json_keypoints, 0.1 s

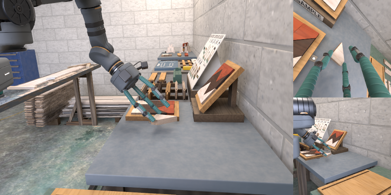R 595 143 73, 58 -42 -69, 56 -41 72, 65. Base. Camera 385 -559 338, 22 93 -28, 97 -25 -4
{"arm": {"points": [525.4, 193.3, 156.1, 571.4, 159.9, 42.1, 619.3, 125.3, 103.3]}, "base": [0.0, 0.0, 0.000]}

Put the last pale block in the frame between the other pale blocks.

{"arm": {"points": [520.7, 223.6, 168.8, 567.8, 189.6, 56.1, 615.4, 158.5, 115.3]}}
